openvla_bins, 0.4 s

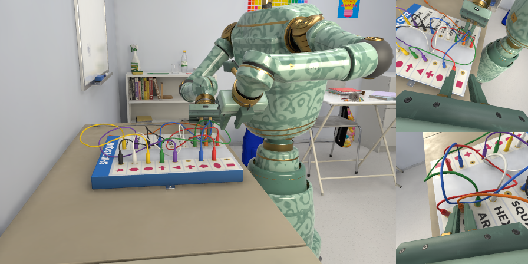R 26 19 1077, 1 86 -51, -100 0 -2, 10. L 84 -21 867, -19 51 84, 96 -7 26, 30. Base. Camera 359, 1 -97 -26

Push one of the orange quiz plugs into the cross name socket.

128 121 126 128 128 129 0 128 128 128 128 128 128 68 128 128 128
